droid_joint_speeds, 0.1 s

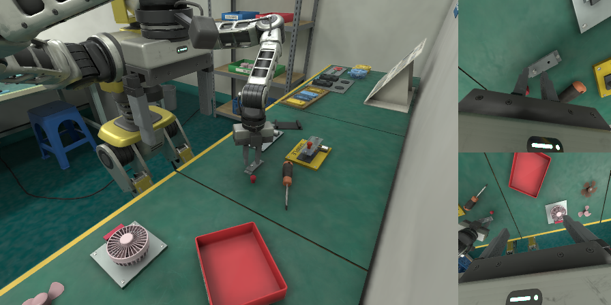R joints 119 50 -95 88 -72 108 -136, 453 -273 314, 0 0 -100, -7 -100 0, 110. L joints 99 15 -117 95 -83 65 28, 423 31 38, 1 0 -100, 74 67 0, 24. Torso joints 375. Base. Camera 709 -515 485, -46 68 -56, 83 55 -1

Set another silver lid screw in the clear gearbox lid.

[0.00, 0.00, 0.00, 0.00, 0.00, 0.00, 0.00, 0.00, -0.08, -0.03, -0.04, -0.04, -0.07, -0.06, 0.02, 0.78, 0.000, 0.000, 0.000, 0.00]
